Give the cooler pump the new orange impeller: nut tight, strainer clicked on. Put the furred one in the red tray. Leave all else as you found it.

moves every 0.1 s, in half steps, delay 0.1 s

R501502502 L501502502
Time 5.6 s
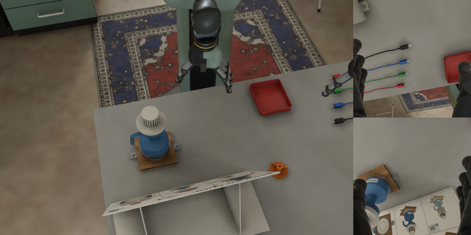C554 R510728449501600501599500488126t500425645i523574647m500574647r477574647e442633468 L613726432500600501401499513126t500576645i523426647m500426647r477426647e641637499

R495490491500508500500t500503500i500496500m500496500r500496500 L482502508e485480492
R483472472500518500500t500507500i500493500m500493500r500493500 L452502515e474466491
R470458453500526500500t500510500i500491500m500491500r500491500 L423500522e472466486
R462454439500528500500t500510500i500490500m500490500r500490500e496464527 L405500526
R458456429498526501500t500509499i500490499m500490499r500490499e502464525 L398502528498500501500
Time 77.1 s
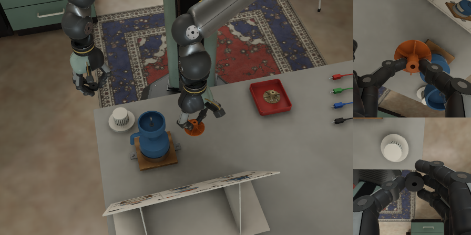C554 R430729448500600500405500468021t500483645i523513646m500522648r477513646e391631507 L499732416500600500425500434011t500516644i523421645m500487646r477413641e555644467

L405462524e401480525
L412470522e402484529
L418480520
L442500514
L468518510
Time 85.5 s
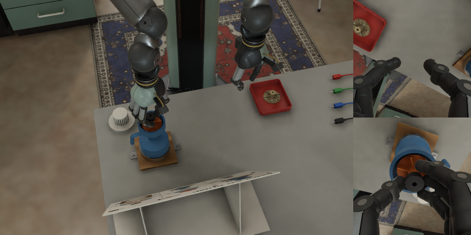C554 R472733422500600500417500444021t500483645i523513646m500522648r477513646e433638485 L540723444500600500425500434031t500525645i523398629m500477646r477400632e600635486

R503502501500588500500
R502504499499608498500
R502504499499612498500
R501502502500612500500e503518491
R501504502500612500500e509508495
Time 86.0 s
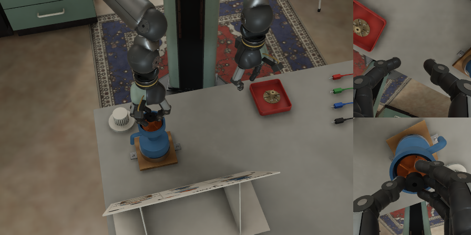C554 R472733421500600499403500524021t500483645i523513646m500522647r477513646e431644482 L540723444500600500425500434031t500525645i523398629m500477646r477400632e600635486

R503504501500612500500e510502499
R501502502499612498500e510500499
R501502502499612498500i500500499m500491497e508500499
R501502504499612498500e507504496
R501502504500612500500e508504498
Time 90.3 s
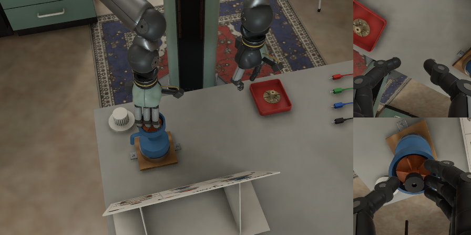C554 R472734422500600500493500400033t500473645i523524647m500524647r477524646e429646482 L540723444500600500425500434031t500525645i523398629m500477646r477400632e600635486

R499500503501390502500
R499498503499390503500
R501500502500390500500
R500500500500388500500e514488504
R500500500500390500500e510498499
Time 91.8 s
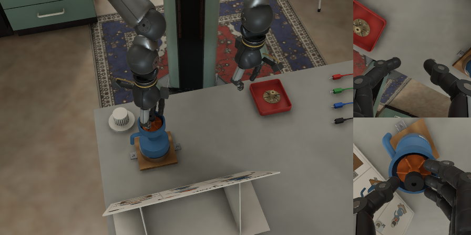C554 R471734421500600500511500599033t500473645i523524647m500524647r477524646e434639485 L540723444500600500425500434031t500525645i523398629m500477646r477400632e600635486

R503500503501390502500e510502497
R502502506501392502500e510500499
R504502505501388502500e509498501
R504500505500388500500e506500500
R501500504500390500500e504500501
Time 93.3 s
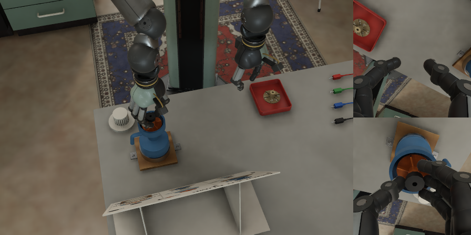C554 R472734422500600500417500444022t500483645i523515646m500522647r477515646e435636486 L540723444500600500425500434031t500525645i523398629m500477646r477400632e600635486

Rt500516492r500494498
Rt500517493i500495499m500483496r500494499
Rt500517492i500496500m500482495
Ri500497500
R500500500500506500500t500515493
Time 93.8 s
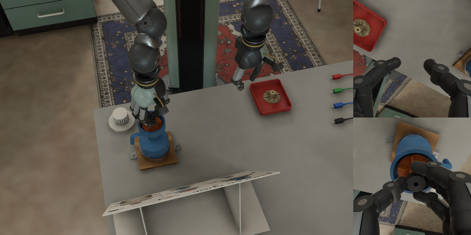C554 R472734422500600500417500444019t500486643i523507643m500523647r477507643e435636486 L540723444500600500425500434031t500525645i523398629m500477646r477400632e600635486

R500500500500542500500t500513495i500501501m500484496r500501501
R500500500500584500500t500511496i500502501m500485496r500502501
R500500500499606498500t500509496i500503501m500486496r500503501
R500502500499612498500t500508497i500503501m500487497r500503501
R499502503500612500500t500506498i500503501m500488497r500503501
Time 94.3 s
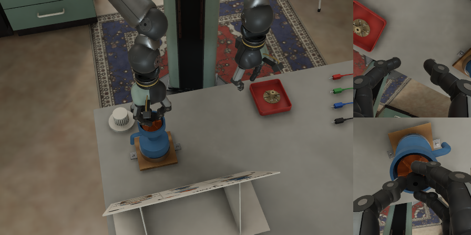C554 R472734421500600500400500503020t500485644i523508644m500522647r477508644e433640484 L540723443500600500425500434031t500525645i523398629m500477646r477400632e600635486

R499502503500612500500r500503501
R499502503500610500500t500506498i500502501m500489497e502514493
R499502503499610498500e508500498
R499502504500610500500t500506498e508498499
R499502504500612500500m500491498e508504498
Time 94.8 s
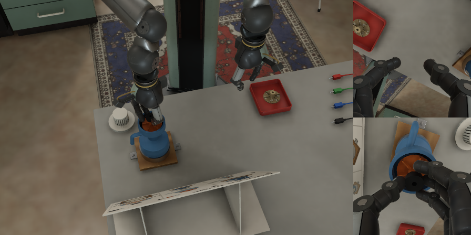C554 R472734421500600500452500588020t500483645i523511645m500521647r477511645e431644482 L540723444500600500425500434031t500525645i523398629m500477646r477400632e600635486

R501502504500612500500r500501501e506506498
R499502504499612498500e506502498
R499502504499610498500t500506498i500501501e506500498
R499502504500610500500e506500500
R500502506500610500500t500505498i500501500m500492498r500501500e506498500
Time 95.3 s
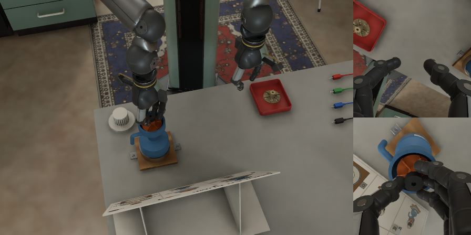C554 R471733421500600500552500586020t500483645i523512646m500521647r477512646e430645482 L540723444500600500425500434031t500525645i523398629m500477646r477400632e600635486

R502502506500612500500i500501500e504502499
R502502506500612500500t500505498m500493498e504504499
R500502506500612500500t500506498e504500501
R500502506500610500500t500508497i500499499m500492497r500499499e504498501
R502502506500610500500t500509497e504502499
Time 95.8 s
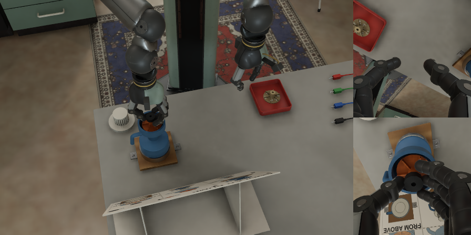C554 R471734421500600500600500498021t500482645i523513646m500520647r477513646e430644482 L540723444500600500425500434031t500525645i523398629m500477646r477400632e600635486

R502502506500610500500t500509497m500491497r500498499e506504498
R504502505498612501500t500510496i500499500m500490497e506500500
R504502505498610501500t500510496i500498500m500489497r500498500e506500500
R504502505499610498500e506498500
R506502504499612498500i500499500
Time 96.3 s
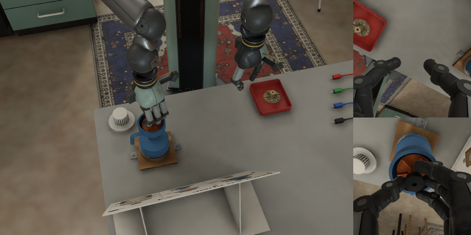C554 R471734422500600500549500413020t500484644i523511645m500521647r477511645e430644482 L540723444500600500425500434031t500525645i523398629m500477646r477400632e600635486

R505502503500606500500t500507498m500490498e507510496
R503502503500568500500t500503499m500496499
R503502503500526500500t500499500i500501500m500500499r500501500
Rm500501500
R501502504500500500500t500499500i500502500r500502500
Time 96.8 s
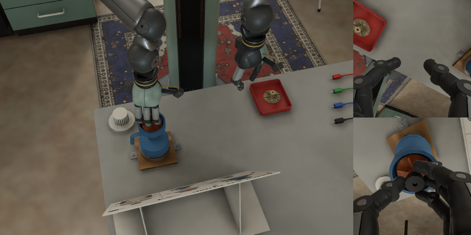C554 R472734422500600500490500401022t500483645i523510645m500523647r477511645e429645482 L540723444500600500425500434031t500525645i523398629m500477646r477400632e600635486

Rt500499500i500502500m500501500r500502500
R501502502t500497500i500504500m500502500r500504500
Rt500493500i500509501m500506499r500509501
Rt500493500i500511501m500505499r500510501
Ri500509501m500502499r500508501
Rt500497500m500498500r500505501
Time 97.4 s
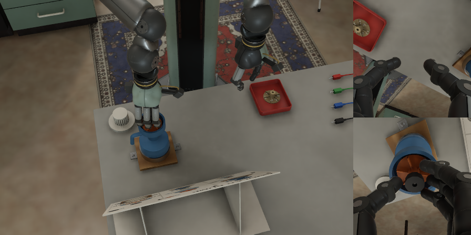C554 R472734422500600500490500401035t500476645i523522646m500528647r477521646e429646482 L540723444500600500425500434031t500525645i523398629m500477646r477400632e600635486

Rm500497500
Rt500499500m500497500
Rr500501500
Rr500501500
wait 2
R501500504500454500500e512486505
R499500503500408500500
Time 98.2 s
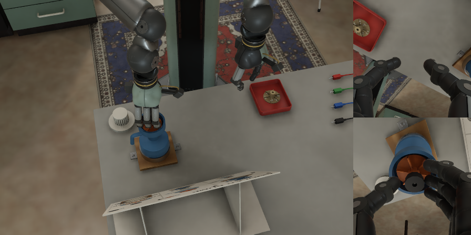C554 R472734422500600500490500401033t500474645i523524646m500525647r477524646e429646482 L540723444500600500425500434031t500525645i523398629m500477646r477400632e600635486

R499500503498390501500e520470510
R500502500499390503500
R500500500501390502500
R500500500500390500500e511492503
R498500501500390500500e504502499
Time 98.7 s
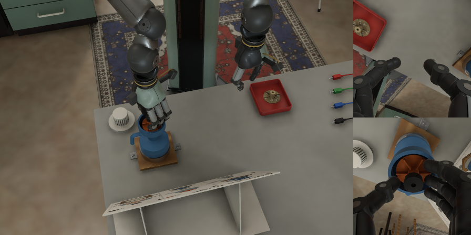C554 R471734422500600500576500435033t500474645i523524646m500525647r477524647e433639485 L540723444500600500425500434031t500525645i523398629m500477646r477400632e600635486

R499502503501390502500e506504498
R501502502501390502500e510504497
R502500499501390502500e510502499
R504500499500390500500e510504497
R504502501500390500500e508504498
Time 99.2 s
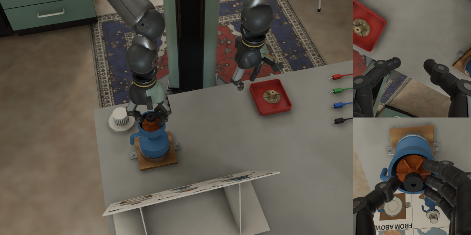C554 R471734421500600500595500532033t500474645i523524646m500525647r477524646e433639485 L540723444500600500425500434031t500525645i523398629m500477646r477400632e600635486

R503502501501390502500e510504497
R503502501501388502500e510502499
R505500503500388500500e510500499
R505500503500388500500e508500499
R503502503499390503500e508502499
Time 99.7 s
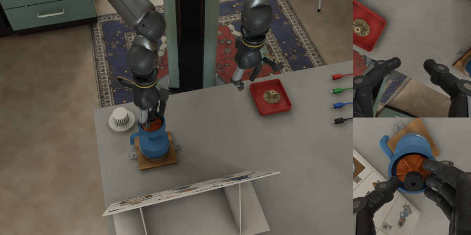C554 R471734421500600500520500598033t500474645i523524646m500525647r477524647e434639485 L540723444500600500425500434031t500525645i523398629m500477646r477400632e600635486

R503502503499390503500e508502499
R504500505501390502500e510500499
R503500503501390502500e508500499
R502502506500388500500e506500500
R502502506500388500500e504502499
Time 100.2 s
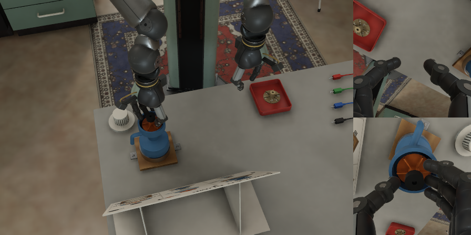C554 R472734421500600500426500568033t500474645i523524646m500525647r477524647e434638485 L540723444500600500425500434031t500525645i523398629m500477646r477400632e600635486

R501500504501390502500e504502499
R501500504501390502500t500501500i500499500m500498500r500498500e506500500
R502502506501388502500t500505500i500496500m500495500r500495500e506500500
R500502506500398500500
R501500504500436500500t500505500i500496501m500500499r500495500
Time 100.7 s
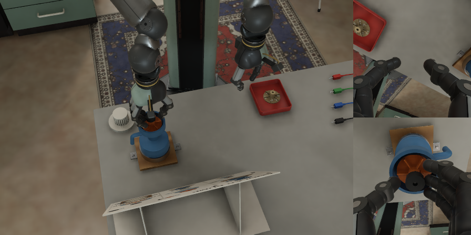C554 R472734422500600500405499470031t500475645i523523646m500524647r477522647e434638485 L540723444500600500425500434031t500525645i523398629m500477646r477400632e600635486

Rt500505500i500496500m500500499r500495500
Rt500505500i500496500r500495500
Rt500503499i500499499m500497499r500499499
R501502502500500500500t500511495i500495498m500491498r500495498
Rt500520490i500490496m500486496r500491496
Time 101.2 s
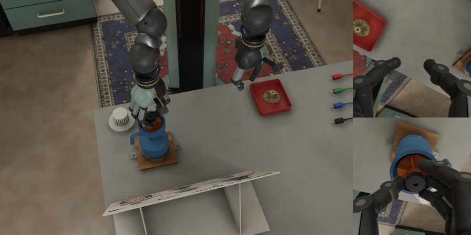C554 R472734422500600500417500444024t500482645i523517646m500524646r477516646e435636486 L540723444500600500425500434031t500525645i523398629m500477646r477400632e600635486

Rt500524487i500488495m500484495r500488495
Rm500483495
Rt500521489i500494498m500480494r500494498
Rt500518491i500497500r500498500
Rt500517492i500499501m500480494r500500501
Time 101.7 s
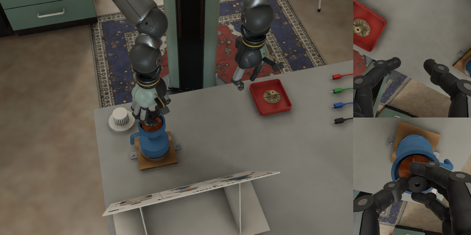C554 R473734422500600500417500444019t500488642i523505641m500525646r477504641e435636486 L540723444500600500425500434031t500525645i523398629m500477646r477400632e600635486

R496498499500506500500t500515493i500501501r500501501
R497500499500542500500t500514494i500502501m500482495r500502501
R497500499499586498500t500512495i500503502m500483496r500503502
R498500501499608498500t500511496i500503502m500485497r500503502
R498502501500612500500t500510496i500503501r500503501
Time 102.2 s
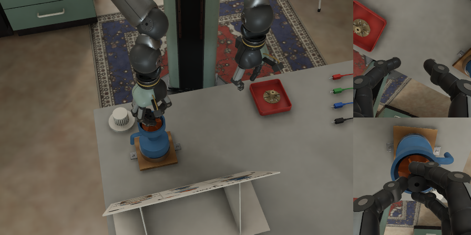C554 R473734422500600500404500472020t500487643i523505643m500524647r477505643e434639485 L540723444500600500425500434031t500525645i523398629m500477646r477400632e600635486

R497502503500612500500t500509497i500503501m500488497r500503501
R497502505500610500500t500507497i500504501m500490497r500503501
R497504505500610500500t500506497r500503501e504516492
R497504505499612498500t500506498i500503501r500503501e508500498
R500502506499612498500
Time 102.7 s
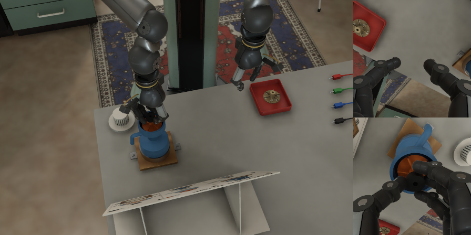C554 R472734420500600499428500569020t500484644i523510644m500523647r477509644e431645482 L540723443500600500425500434031t500525645i523398629m500477646r477400632e600635486

R500502506500612500500t500509496i500499500r500499500e508506498
R500504506502612499500t500511496e511498501
R502502506502612499500m500490498e509498501
R502502508500610500500e504504499
R502504508500610500500e506504498
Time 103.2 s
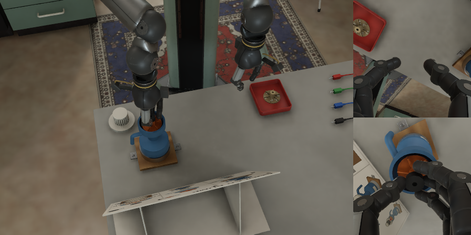C554 R471734420500600500524500597020t500484644i523510645m500522647r477509645e431645482 L540723443500600500425500434031t500525645i523398629m500477646r477400632e600635486

R502504508499610498500t500510496m500491497e503498501
R502504508499610498500t500509497i500501500r500501500e504500499
R504504507500610500500t500508497e508504498
R504504507500612500500m500492498e508500499
R504504507499612498500m500491498e506502498
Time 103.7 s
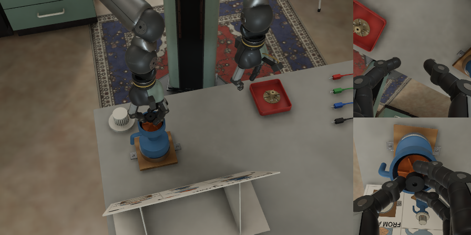C554 R470734421500600499596501530020t500484644i523510645m500522647r477510645e430645482 L540723444500600500425500434031t500525645i523398629m500477646r477400632e600635486

R506502506499612498500t500509497e504502499
R506504506499610498500i500499500r500499500e510500497
R506504506499610498500m500490497e510496499
R506502504500612500500e508502499
R506504504500610500500e510504497
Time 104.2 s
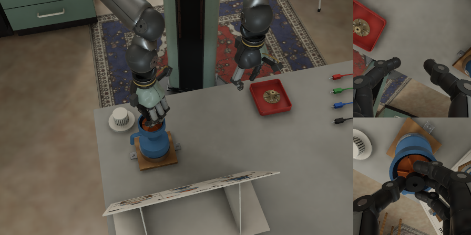C554 R471734422500600499574500432020t500484644i523510645m500522647r477509645e429644483 L540723444500600500425500434031t500525645i523398629m500477646r477400632e600635486

R508504504499610498500
R505504503499606498500t500506498i500501500m500493498r500501500e504512494
R503504503500568500500t500502499m500497499
R503502503500526500500t500499500m500500501
Rm500501500
